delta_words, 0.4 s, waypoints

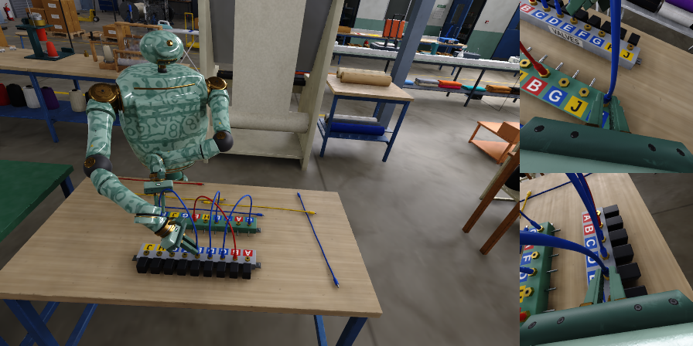R -164 797 663, 70 72 -1, -1 0 -100, 11. L -341 798 852, 18 71 -68, -97 1 -26, 11. Base. Camera 870, 5 56 83, 100 -9 0

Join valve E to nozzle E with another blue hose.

R down 6 tipaway 0 close 11 L left 1 down 7 away 1 tipaway 0 close 11 B500500500
